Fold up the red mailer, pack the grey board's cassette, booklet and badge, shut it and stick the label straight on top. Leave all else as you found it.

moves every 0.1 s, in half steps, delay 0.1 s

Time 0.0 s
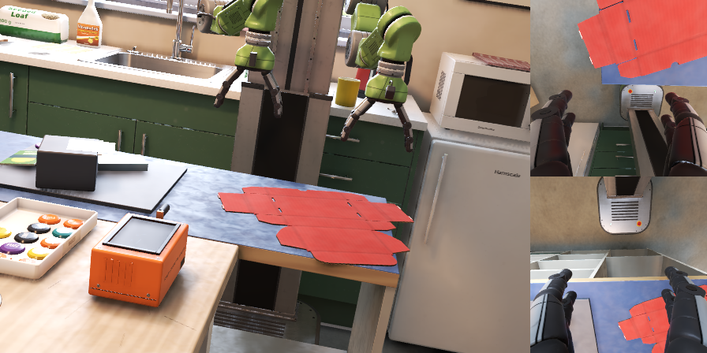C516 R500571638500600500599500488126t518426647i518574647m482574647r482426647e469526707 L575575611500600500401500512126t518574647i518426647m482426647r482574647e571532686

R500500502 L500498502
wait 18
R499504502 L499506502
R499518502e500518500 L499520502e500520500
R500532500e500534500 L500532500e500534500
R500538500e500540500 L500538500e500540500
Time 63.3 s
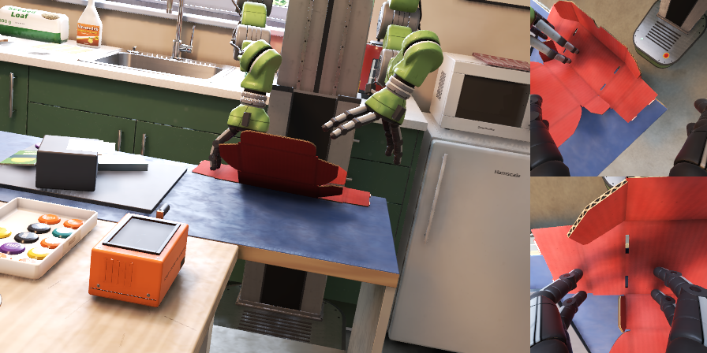C516 R500603608495598483598502483099t519442646i518557646m482557647r482443647e495540695 L566581604460592505576530558126t518601627i518398629m482398629r482602629e592540676

L516512496531452517500
R499526504 L513514493529452518500
R499526504 L510516491529450518500
Rt500501501i500501502 L509516494529452518500e510506500
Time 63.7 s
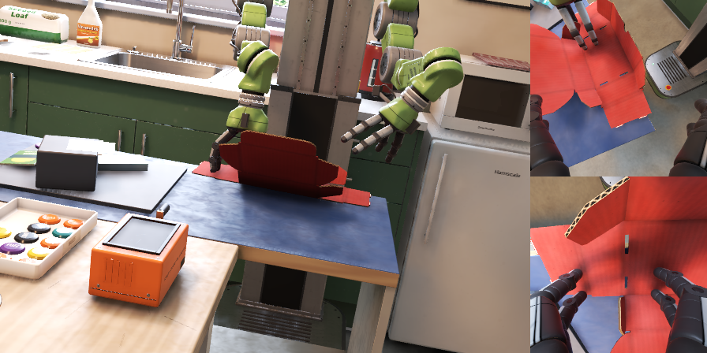C516 R500604608497598483599500483099t519442646i518557645m482557647r482443647e495541695 L569583604445584507545521587126t518601627i518398629m482398629r482602629e595538675

Ri500501503 L507516494529452518500e509508502
L499524496527460520500e507508502
Rt499502501i500502503 L487542497518480522500
L483546498509496520500
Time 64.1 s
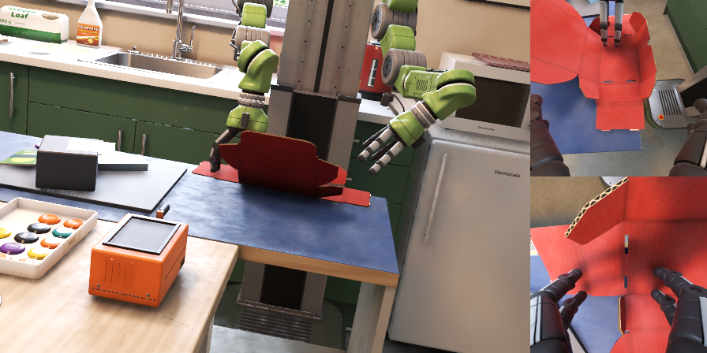C516 R500604608497598483599500483099t519441647i518557646m482557647r482443647e495541695 L568589603432573506517508598126t518601627i518398629m482398629r482602629e596540674

L489526497
Rt499502500
Ri500503502 L500500498
hold
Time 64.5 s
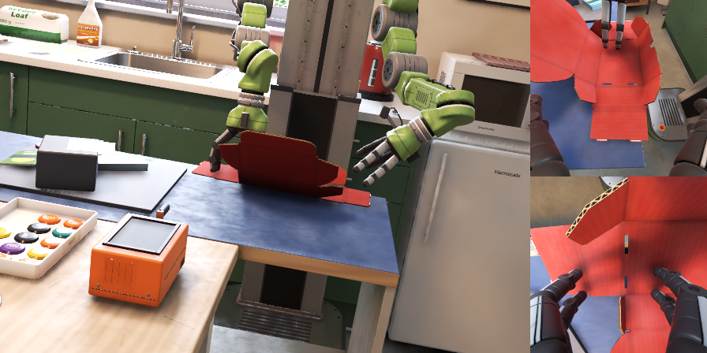C516 R500604608498599483599499483099t518442647i518557647m482557647r482443647e495541695 L566592603428569507517507598126t518601627i518398629m482398629r482602629e597541673

Rt500503500
Ri500503501
L501504494
L500504492
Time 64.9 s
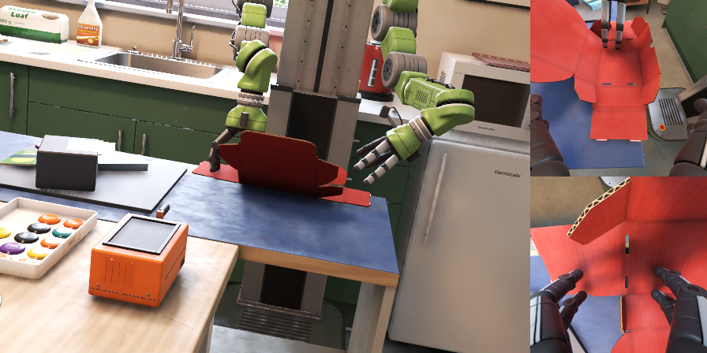C516 R500603608498599483599499483099t518442646i518557647m482557647r482443647e495541695 L566592603429570507517507598126t518601627i518398629m482398629r482602629e597541673

Rt500502501i500503501
hold
hold
L475534473510506506500
Ri500504500 L450560454517512512500
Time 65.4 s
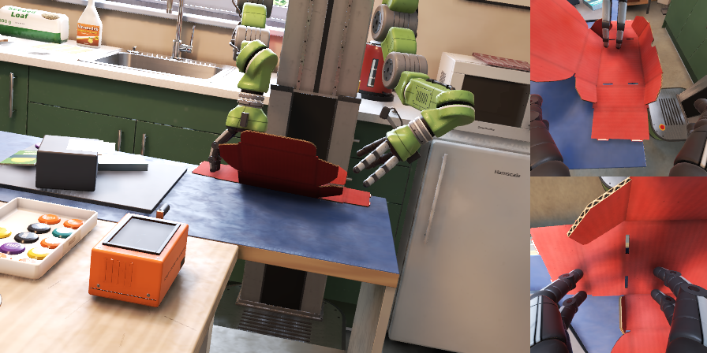C516 R500603608498598483599499483099t518442647i518557647m482557647r482443647e495541695 L566593602428569508517507598126t518601627i518398629m482398629r482602629e597541669

L448550463514516509500
L455528486504516501500
L457512502500510498500
L462504511
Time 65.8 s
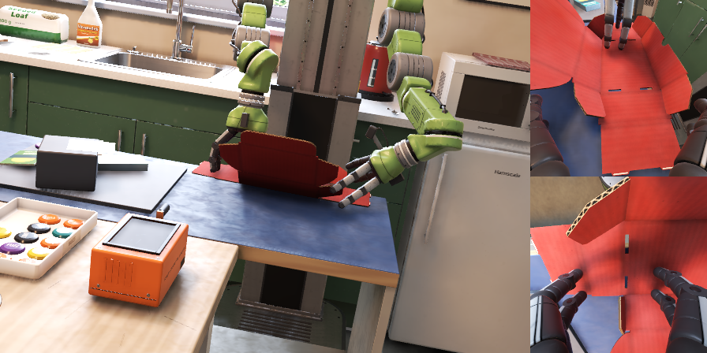C516 R500604608498599484599500483099t518442647i518557646m482557647r482443647e495541695 L555602597427564523529500596126t518601627i518398629m482398629r482602629e595540656

L481500531
Rt500503500 L496504552
Ri500505501 L505504563
L508502558499498502500
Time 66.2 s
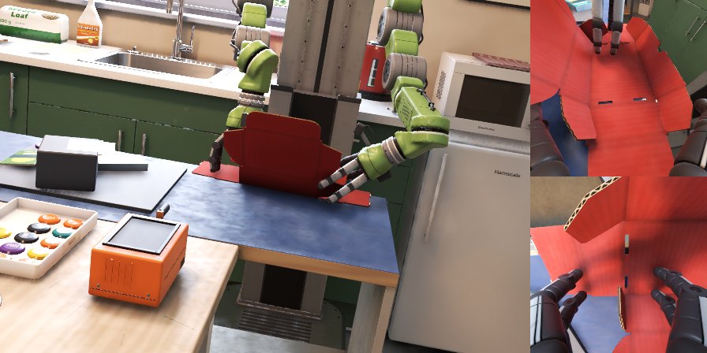C516 R500604608497599483599500483099t518442647i518557646m482557647r482443647e495541695 L552602606427565523529500596126t518601627i518397628m482398629r482602629e594543667

L497502523500490502500
L485504489500484502500
L484502477503486512500i500502501
Ri500504502 L487500479505492521500i500502501
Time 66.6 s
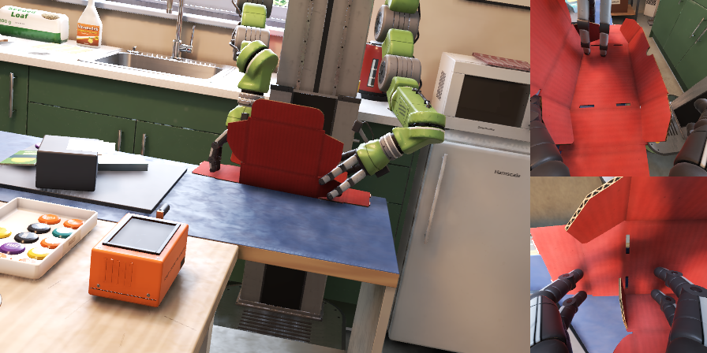C516 R500604608497598483599500483099t518443646i518558646m482557647r482443647e495541695 L551603609424563516521501598126t518601627i518397628m482398629r482602629e594544672

L489500480507494527500
L489500482504496526500
L495498487502498516500i500497498
Rt500502501 L499500494
